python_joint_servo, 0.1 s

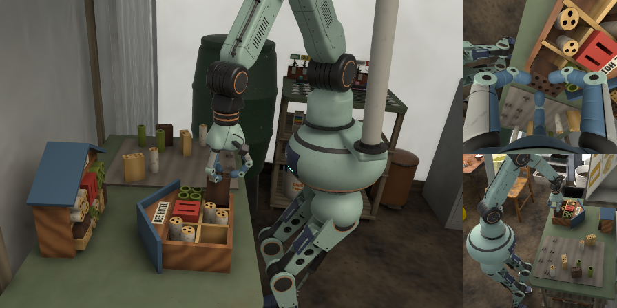R joints -42 28 111 -7 37 54, 326 306 136, -2 -1 -100, 99 -13 -2, 32, tips 0 -23 132, 21 11 132, -21 12 133. Torso joints 286. Base. Camera 407 1110 581, -11 -90 -43, -99 9 7
arm.servo_j([-0.725, 0.484, 1.939, -0.121, 0.651, 0.947])
arm.gripper.move(0.032)
arm.move_thumb(0.000, -0.023, 0.132)
arm.move_index(0.021, 0.011, 0.132)
arm.move_middle(-0.021, 0.012, 0.133)
torso.move(0.286)
base.move(0.000, 0.000, 0.000)

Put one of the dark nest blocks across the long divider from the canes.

arm.servo_j([-0.718, 0.526, 1.948, -0.130, 0.601, 0.951])
arm.gripper.move(0.017)
arm.move_thumb(0.000, -0.021, 0.131)
arm.move_index(0.011, 0.009, 0.127)
arm.move_middle(-0.011, 0.010, 0.128)
